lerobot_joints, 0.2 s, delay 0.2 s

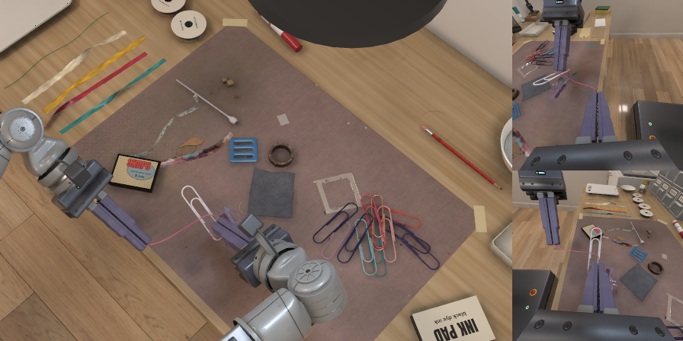R joints 5 81 108 54 -91 89, 649 -29 92, 5 80 -59, 100 -6 0, 1. L joints 7 23 43 52 -87 92, 548 45 87, 15 -77 -61, -98 -19 0, 1. Torso joints 494. Camera 405 -339 1046, 33 32 -89, 71 -71 1
{"right_j1.pos": 4.9, "right_j2.pos": 81.2, "right_j3.pos": 108.2, "right_j4.pos": 53.5, "right_j5.pos": -91.1, "right_j6.pos": 89.2, "right_grip.pos": 1, "left_j1.pos": 7.3, "left_j2.pos": 23.0, "left_j3.pos": 43.0, "left_j4.pos": 52.0, "left_j5.pos": -87.0, "left_j6.pos": 92.4, "left_grip.pos": 2, "t1.pos": 493.9}

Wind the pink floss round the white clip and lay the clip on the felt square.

{"right_j1.pos": 5.8, "right_j2.pos": 73.2, "right_j3.pos": 100.1, "right_j4.pos": 57.3, "right_j5.pos": -92.1, "right_j6.pos": 89.0, "right_grip.pos": 4, "left_j1.pos": 6.5, "left_j2.pos": 68.0, "left_j3.pos": 87.7, "left_j4.pos": 42.9, "left_j5.pos": -91.9, "left_j6.pos": 88.2, "left_grip.pos": 6, "t1.pos": 494.4}
